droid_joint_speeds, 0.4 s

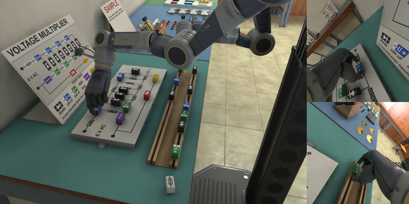R joints -7 -9 -5 101 -37 -100 99, 325 -270 38, 0 0 -100, 0 -100 0, 22, tips 16 21 124, 15 72 125, 7 44 74, -10 40 66, -21 39 60. L joints -24 49 9 30 -42 -93 112, 570 136 46, 0 2 -100, -1 -100 -2, 22, tips 15 -21 125, 15 -71 126, 7 -45 62, -10 -43 56, -22 -42 51. Torso joints 667. Base. Camera 199 811 583, 19 -80 -57, -97 -23 0

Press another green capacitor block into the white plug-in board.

[0.00, 0.00, 0.00, 0.00, 0.00, 0.00, 0.00, 0.82, 0.000, 0.007, -0.001, 0.001, -0.010, -0.002, 0.000, 0.000, 0.000, 0.000, 0.000, -0.003, 0.000, 0.000, 0.000, -0.15, -0.42, -0.07, 0.95, 0.04, -0.27, -0.51, 0.69, 0.000, 0.010, 0.000, 0.000, -0.013, 0.000, 0.000, 0.004, 0.020, 0.000, 0.004, 0.014, 0.001, 0.004, 0.010, 0.000, 0.000, 0.000, 0.000]
